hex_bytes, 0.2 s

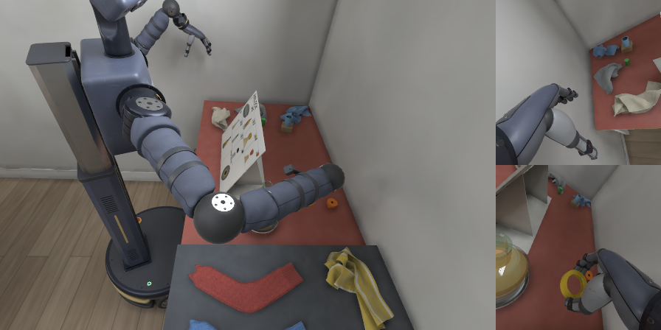R 255 639 546, 0 100 0, 28 0 96, 50, tips 15 11 124, 24 77 126, 7 77 125, -10 43 56, -22 42 51. L -207 491 1298, 0 100 0, -90 0 -43, 96, tips 15 12 123, 21 -106 124, 4 -106 125, -13 -107 122, -28 -104 102. Base. Camera 1572, 6 69 72, 100 -8 0

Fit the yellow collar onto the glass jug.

87A7E06C77FE7F98E8A0B800800800800800800800800800800800800800800800800800800800800800000800800800800800800800800800800800800800800800800800800
